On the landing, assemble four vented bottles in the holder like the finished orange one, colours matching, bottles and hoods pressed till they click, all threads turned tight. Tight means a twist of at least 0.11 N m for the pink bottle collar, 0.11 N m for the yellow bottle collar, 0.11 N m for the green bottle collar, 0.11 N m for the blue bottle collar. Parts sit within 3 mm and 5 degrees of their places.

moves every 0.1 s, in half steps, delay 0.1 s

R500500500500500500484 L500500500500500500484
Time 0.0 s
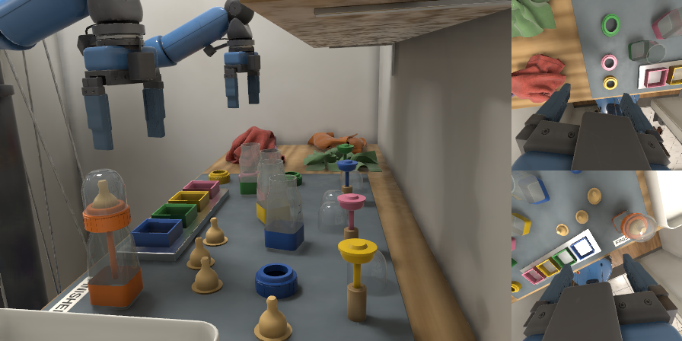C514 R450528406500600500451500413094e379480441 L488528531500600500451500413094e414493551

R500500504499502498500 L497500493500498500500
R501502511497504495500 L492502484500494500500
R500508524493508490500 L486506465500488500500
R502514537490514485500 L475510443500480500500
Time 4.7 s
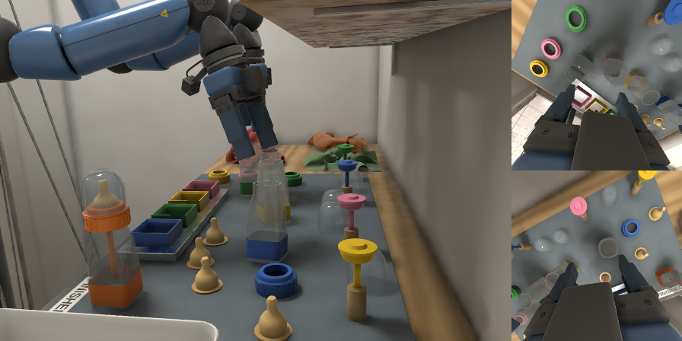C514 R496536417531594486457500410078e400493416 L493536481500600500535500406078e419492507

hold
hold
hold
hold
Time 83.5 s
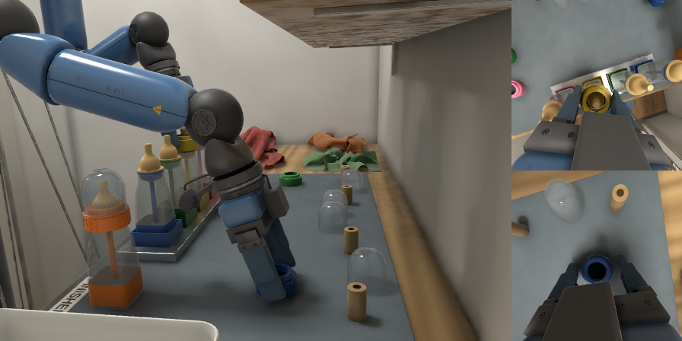C514 R502574381533594492477500403075e410487403 L461541460527594479438500421055e383499521

L498510502
R500500500
R500500500500500500496
hold
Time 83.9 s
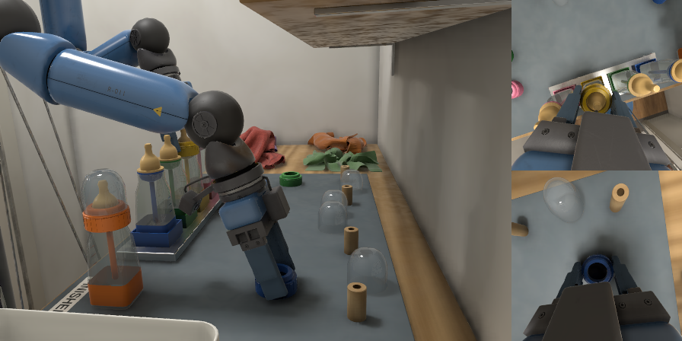C514 R502575381533594492477500403055e411487403 L461543461527594479438500421057e383499522

hold
R500498500
R500488500
R498476500 L500498500
R491456507 L498488500
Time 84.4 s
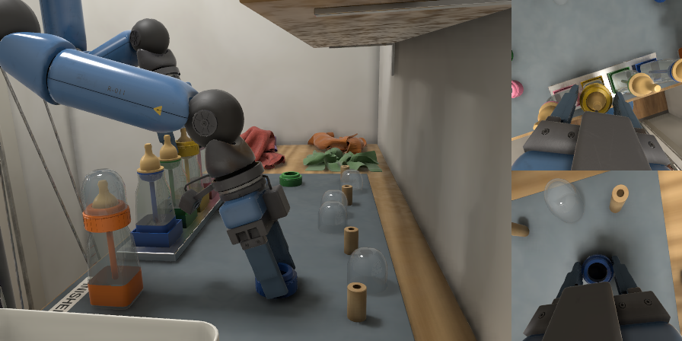C514 R502574381533594492477500403055e411487403 L461543461527594479438500421066e382499522

R482438516500496500500 L496474502
R461432530500492500500 L495458509
R442432544500490500500 L496446517500498500509
R435430553500488500500 L503448532500492502500
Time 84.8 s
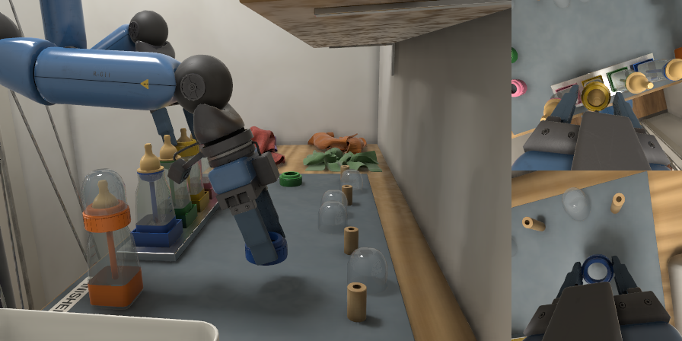C514 R498562385533594493480500402055e401492406 L460538461527594479438500422066e382499522

R433430555502486500500 L517460548500486502500
R432434558502486502500 L535482563500480500500
R432436557500488502500 L548504571502476500500
R433436555500488502500 L556528575502472500500
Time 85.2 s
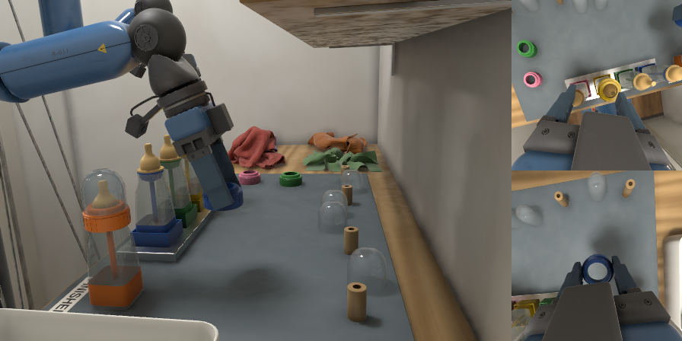C514 R483546397534594497489500401055e384497410 L464529471528594481446500416075e382499521

R433436555500486500500 L560544574500470500500
R430438558500486500500 L556554575500470500500
R428444558500486502500 L548558577502472498500
R431460556500486502500 L541562580502474498500
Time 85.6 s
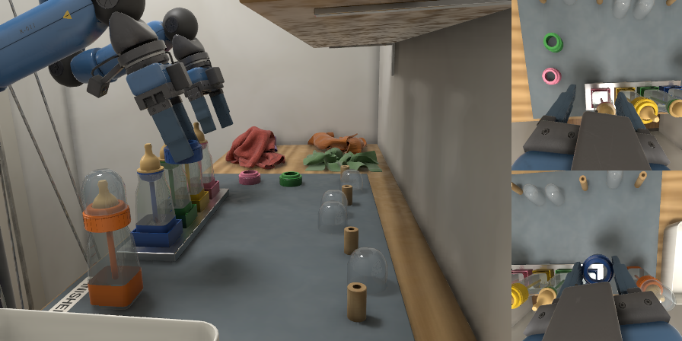C514 R468532409535594499499500400055e371499412 L476538487531594488465499406075e384499520

R439478551502488500500 L532566579500474500500
R456494537502492500500 L531568579500474500500
R472504521 L528566577502476498500
R489504509500498500500 L525560570502478498500
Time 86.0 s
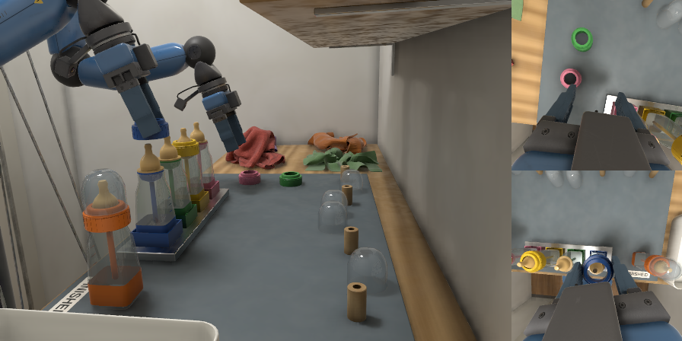C514 R455527419534594502507500400055e360499412 L484552505533594494484499401075e386499519

R498502502500498500500 L520552560502482498500
L515536543502486500500
L509520525502492500500
L503508510
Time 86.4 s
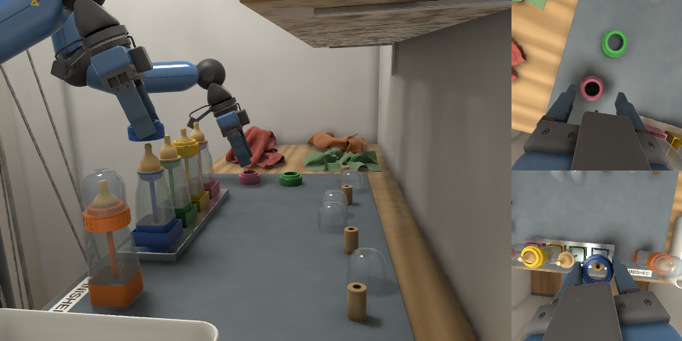C514 R454527421534594503508500400055e358498412 L489563518534594499498500400075e390499519

hold
L498500500
L500500500
L500502500
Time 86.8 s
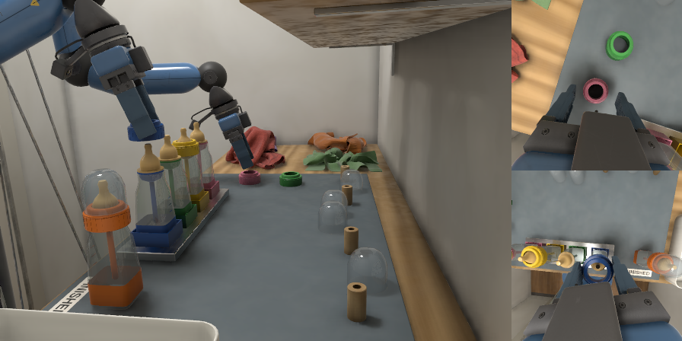C514 R454527421534594503508500400055e359498412 L489564519534594500499500400075e390499519

R500508500 L502508500
R500518502 L504518500
R498532500 L506532499
R498544500 L506542499
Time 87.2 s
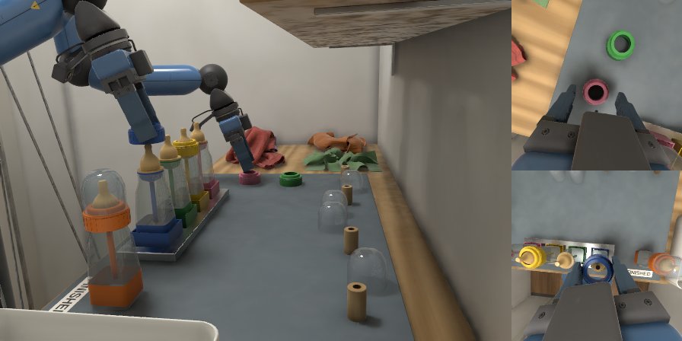C514 R454529421534594503508500400055e358498412 L490566519534594500499500400075e391499519

R500552500 L506536501
R500550500 L506524501500500500478
R500536500 L502512500
R500522500500500500511 L500504500
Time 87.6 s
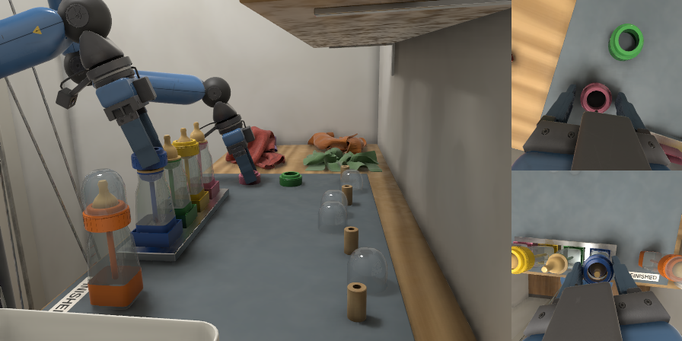C514 R454540421534594503508500400055e355498411 L491574519534594500499500400075e394499519

L500502500
hold
hold
R500500500 L500498500500500500497
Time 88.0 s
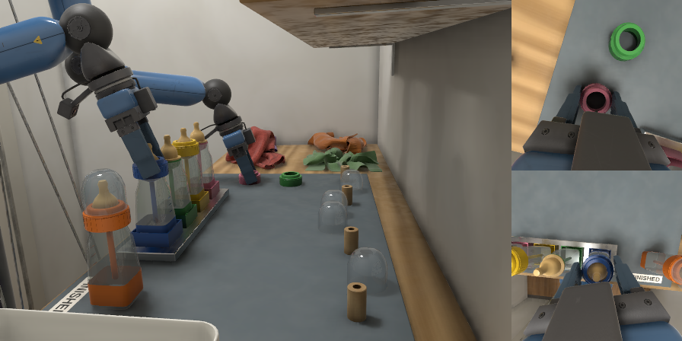C514 R454543421534594503508500400066e355498411 L491575519534594500499500400055e394498519

L500490500
R500498500 L500474498
R498488500 L495452492500502500500
R496476500 L488434483500506500500
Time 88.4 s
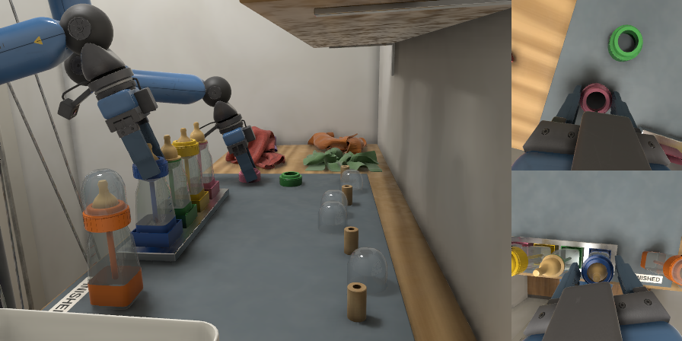C514 R454543421534594503508500400066e355498411 L491573519534594500499500400055e393499519

R496464498 L476424464498512500500
R498460496500500502500 L468420447498518500500
R517472488499498510500 L462420442500520500500
R538490482498496518500 L461420440500520500500
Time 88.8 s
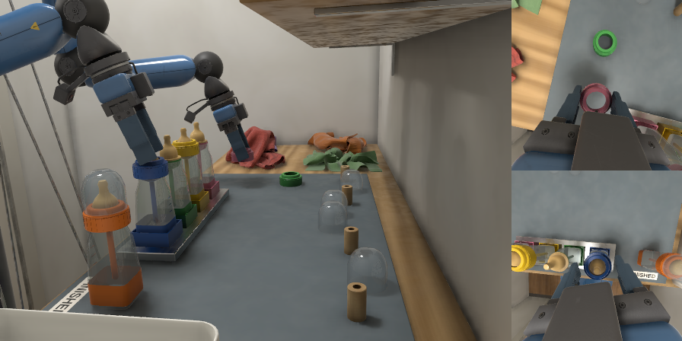C514 R453536420533594503508500400066e356498412 L487556512534594497491500400055e387499519

R557506472497494526500 L463420438500522500500
R566518463495492531500 L463422436500522500500
R562524461495492531500 L459422434500522502500
R549528465497494526500 L455430434500522502500
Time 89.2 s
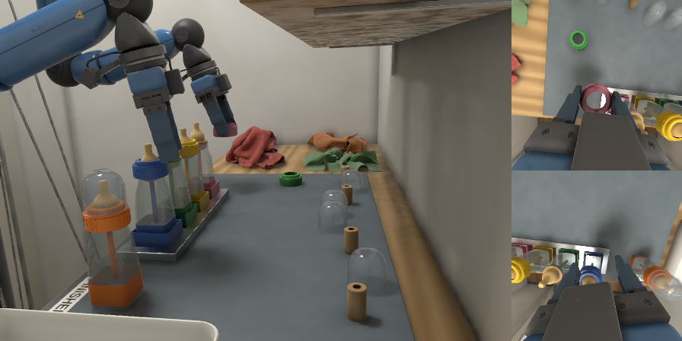C514 R464537414516599502513500401066e378498413 L478538499534594492475500403055e381499520

R531522473498496518500 L453450437498522500500
R516512484497496510500 L452474443498520500500
R505504493 L461492458500514500500
L475500474500508500500
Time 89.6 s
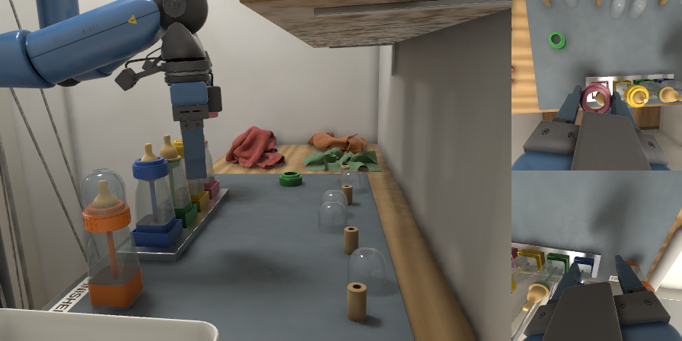C514 R472542408500600501517500401066e393495412 L468527485532594487460500408055e379499522

L491502489498504500500
L500502496
hold
hold
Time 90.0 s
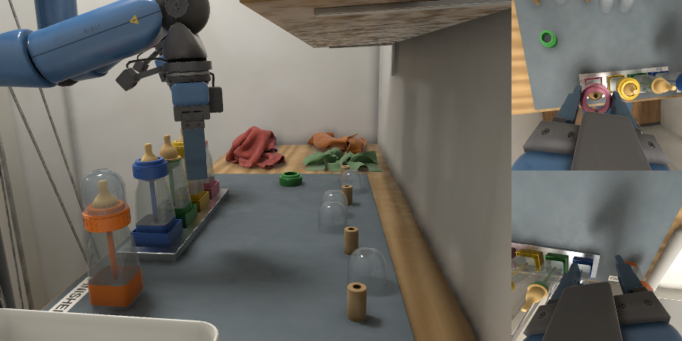C514 R472541408500600500517500401066e393495411 L465527482531594485457500410055e378498523

L500506500
L498516500
L498532500
L500546500
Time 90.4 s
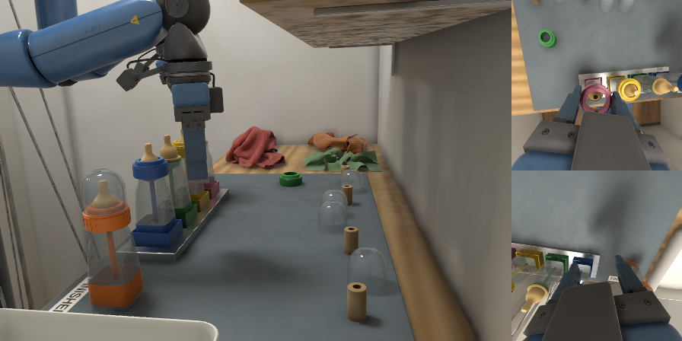C514 R472542408500600500517500401066e393495412 L465529482531594485457500410055e378498523

L500552500
L498550500
L498536500
L500522500500500500511
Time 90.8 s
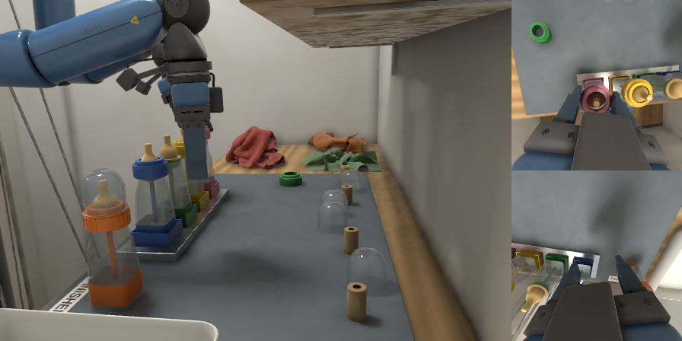C514 R472542408500600500517500401066e393495412 L465540482531594485457500410055e375498524

hold
hold
L500502500
L500498500
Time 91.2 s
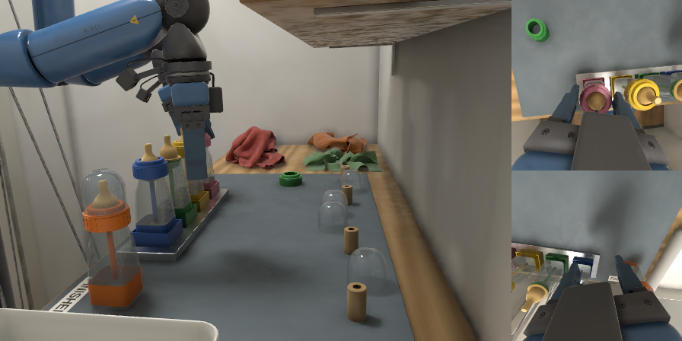C514 R472542408500600500517500401066e393495412 L465543482531594485457500410066e375498524

L498488500
L496474502
L496458504
L501450508500498500509
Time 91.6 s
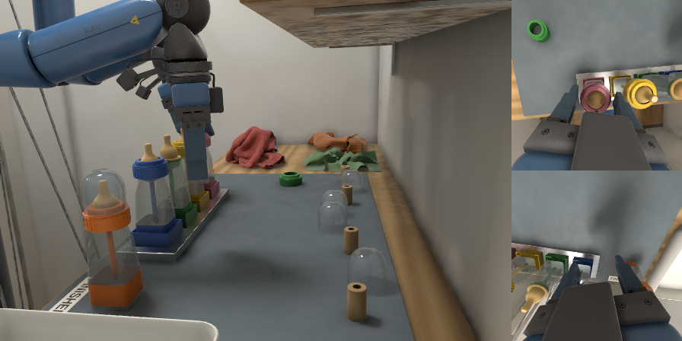C514 R472542408500600500517500401066e393495411 L464540482531594485457500410066e375498524

L523464512500496500500
L548486517500492500500
L569512527500486502500
R502500500 L584532537500484500500
